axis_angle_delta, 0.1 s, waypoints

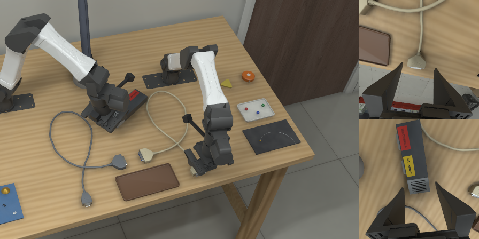R 216 47 856, -15 25 -96, 79 61 4, 75. L 471 259 855, 1 1 -100, -14 99 1, 75. Camera 1477 -368 2391, -58 30 -76, 32 94 13

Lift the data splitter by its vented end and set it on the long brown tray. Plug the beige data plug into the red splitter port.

right position: 0.0 -0.3 -2.3; rotation: 0.56 0.57 0.60 0.5
left position: -0.7 0.0 -2.5; rotation: -0.61 -0.30 -0.73 0.7
